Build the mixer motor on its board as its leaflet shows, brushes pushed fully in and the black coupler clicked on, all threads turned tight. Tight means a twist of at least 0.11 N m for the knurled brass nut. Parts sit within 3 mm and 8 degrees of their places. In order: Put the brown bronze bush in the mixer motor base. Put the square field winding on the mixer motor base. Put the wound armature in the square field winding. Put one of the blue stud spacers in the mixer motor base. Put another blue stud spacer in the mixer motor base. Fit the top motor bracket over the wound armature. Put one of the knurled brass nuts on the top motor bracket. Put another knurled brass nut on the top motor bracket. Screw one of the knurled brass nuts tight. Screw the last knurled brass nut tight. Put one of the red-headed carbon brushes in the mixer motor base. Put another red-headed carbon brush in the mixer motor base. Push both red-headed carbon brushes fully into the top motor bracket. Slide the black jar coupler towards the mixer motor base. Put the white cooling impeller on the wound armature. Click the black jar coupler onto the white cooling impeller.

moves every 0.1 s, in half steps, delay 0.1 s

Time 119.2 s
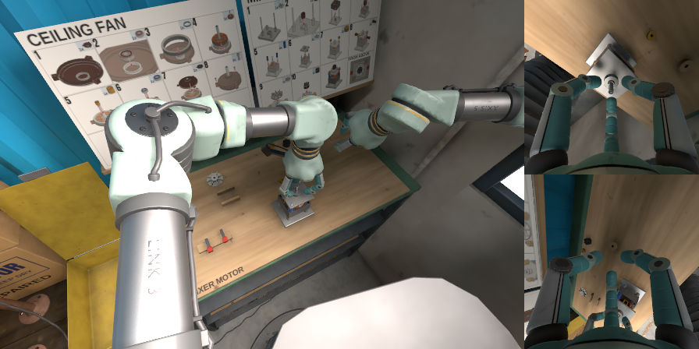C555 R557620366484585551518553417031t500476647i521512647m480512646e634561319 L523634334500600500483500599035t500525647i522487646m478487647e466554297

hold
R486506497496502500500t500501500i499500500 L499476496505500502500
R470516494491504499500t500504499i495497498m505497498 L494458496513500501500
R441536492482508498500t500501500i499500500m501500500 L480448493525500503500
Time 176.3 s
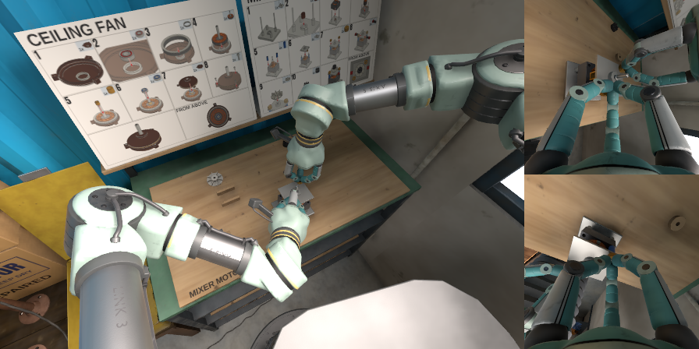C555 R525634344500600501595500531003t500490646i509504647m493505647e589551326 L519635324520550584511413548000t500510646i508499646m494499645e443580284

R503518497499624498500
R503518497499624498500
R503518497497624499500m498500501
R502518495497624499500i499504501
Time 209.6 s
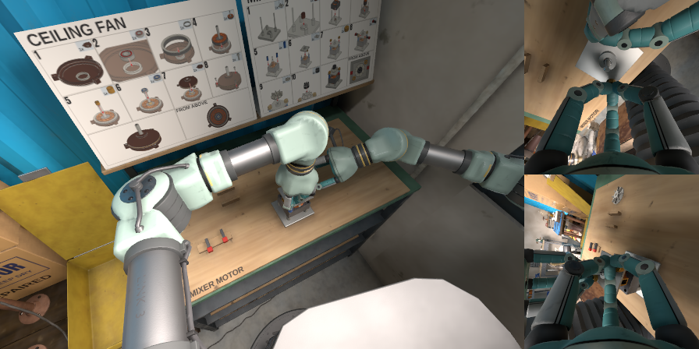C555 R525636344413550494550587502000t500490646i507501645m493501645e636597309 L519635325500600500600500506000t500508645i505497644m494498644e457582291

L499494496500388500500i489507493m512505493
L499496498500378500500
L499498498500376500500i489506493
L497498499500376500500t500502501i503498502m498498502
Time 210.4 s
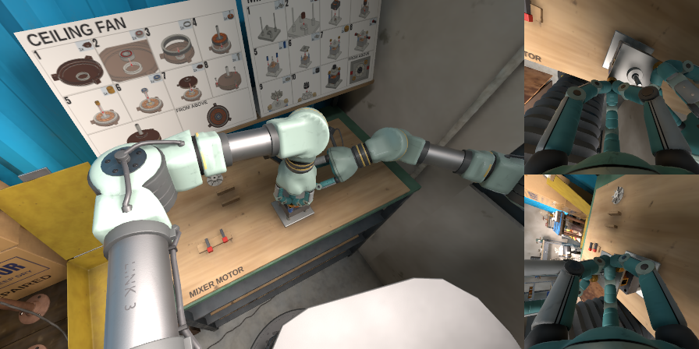C555 R525636344413550494550587502000t500490646i507501645m493501645e636597309 L518633325500600500508500600002t500509646i508495646m492496646e456567293

L499498496500378500500
L499496498500376500500
L499496498500376500500
L499496498500376500500
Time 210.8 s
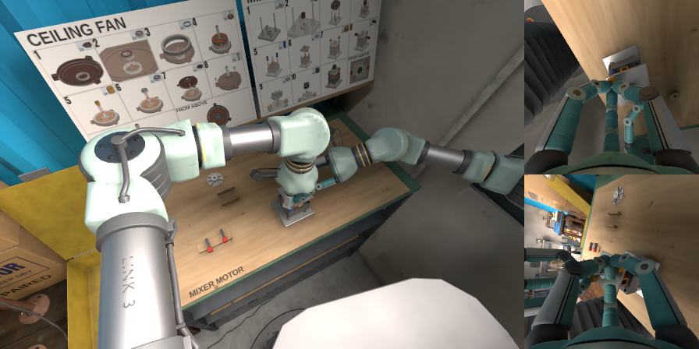C555 R525636344413550494550587502000t500490646i507501645m493501645e636597310 L518633325500600500435500576003t500509646i508495646m492496646e457561294

L499498498500378500500
L499498498500378500500
L499498498500378500500
Rt500503498 L499496498500378500500
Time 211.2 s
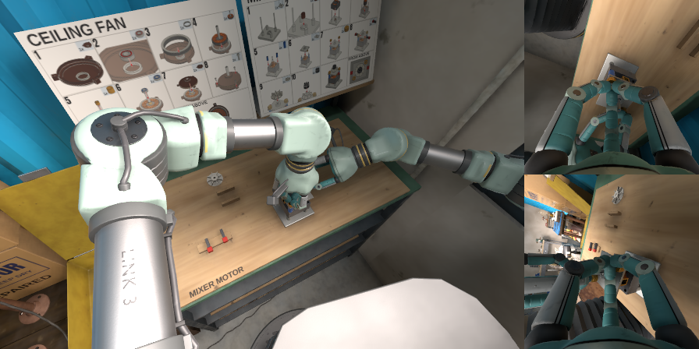C555 R525636344413550494550587502000t500490646i507501645m493501645e636597310 L519633325500600500400500506003t500509646i508495646m492496646e459554295

L499498498500378500500
L499498498500378500500
L499498498500376500500
Rm504502499 L497496499500376500500
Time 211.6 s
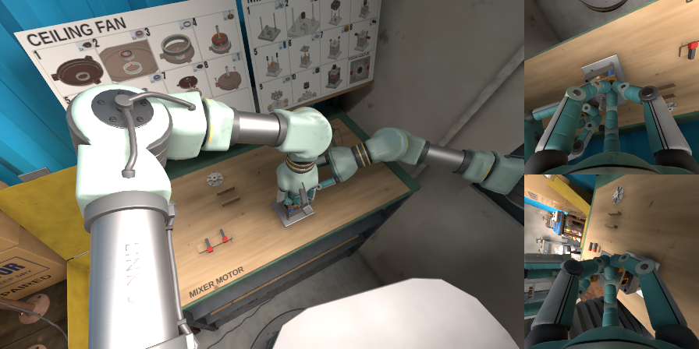C555 R525636344413550494550587502000t500490646i507501645m493501645e636597310 L519633325500600500426500433003t500509646i508495646m492496646e462546295

Ri497502499 L499498496500378500500
L499498496500378500500
L499498496500378500500
L499496498500378500500
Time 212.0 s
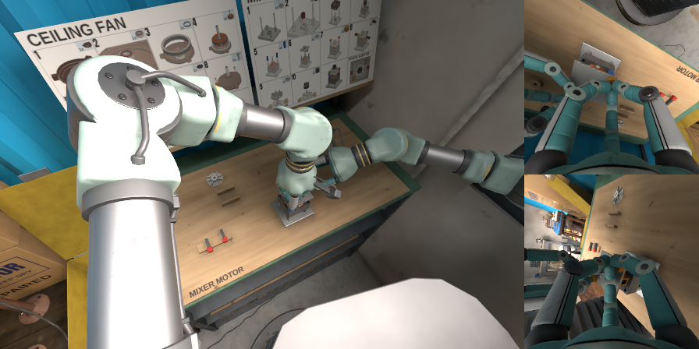C555 R525636344413550494550587502000t500490646i507501645m493501645e636597310 L519633325500600499496499400003t500509646i508495646m492496646e466539295

L497498499500378500500e515482501
L497500499500384500500e511492502
L497508497500420500500
Rm504501499 L499516498
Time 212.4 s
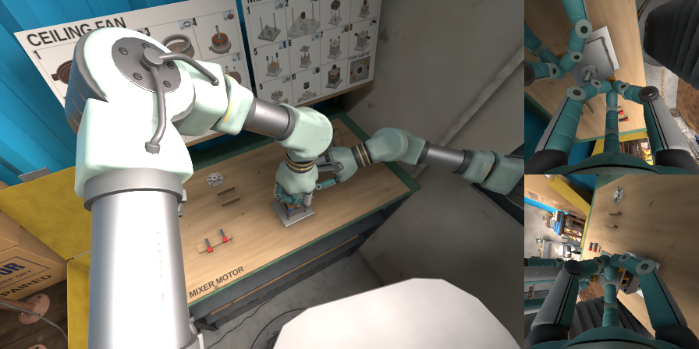C555 R525636344413550494550587502000t500490646i507501645m493501645e636597310 L519633325500600499568499427003t500509646i508495646m492496646e470533294

L499518498
L499516498500508500500
L499516496500546500500m500499501
L500516496500588500500m500498501
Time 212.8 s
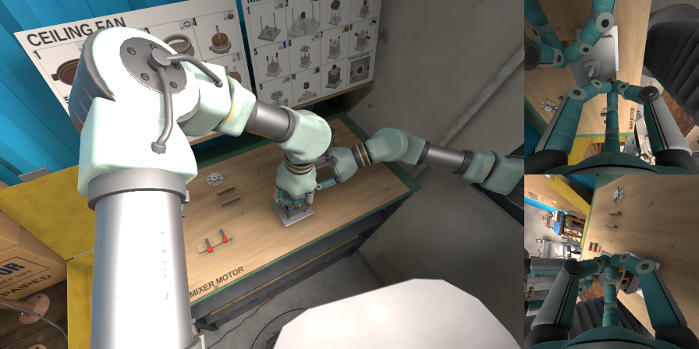C555 R525636344413550494550587503000t500490646i508501645m493501645e636597310 L518635325500600500579500438002t500510646i507496645m491497645e471534295

Ri496501499 L500516496500616500500i502499502m501498502
L499516496498624501500m501497502
L499516496498626501500
L499516496497626499500i502498502
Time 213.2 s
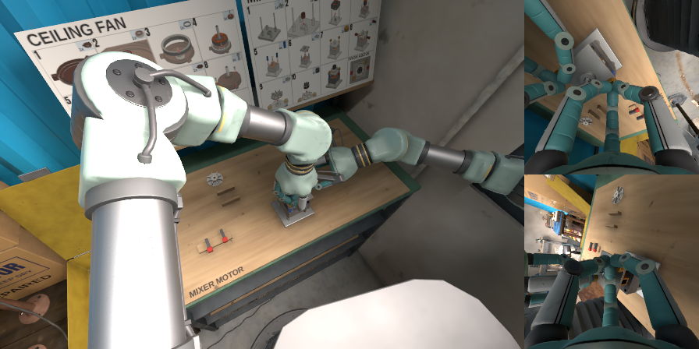C555 R525636344413550494550587503000t500490646i507501645m493501645e635597310 L518635325500600501527501404002t500510646i507496646m492497646e466540295

L500516494497626499500m500496502
L498516494497626499500i502498503m500495503
Ri496501499 L498516494498626501500
Rm503502499 L498516494498626501500i502497503
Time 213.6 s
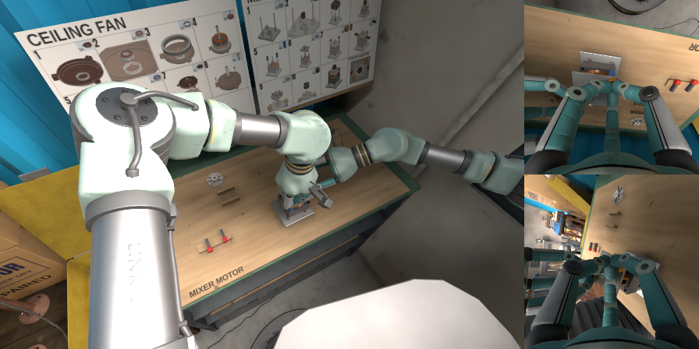C555 R525636344413550494550587502000t500490646i507501645m493501645e635597310 L519635325500600501450501414002t500510647i508496646m492497646e462547295

L498518494498626501500i503497502m500494502
L498518494498626501500i503497502m499494502
L498518494498626501500
L498518494499626503500m499493502
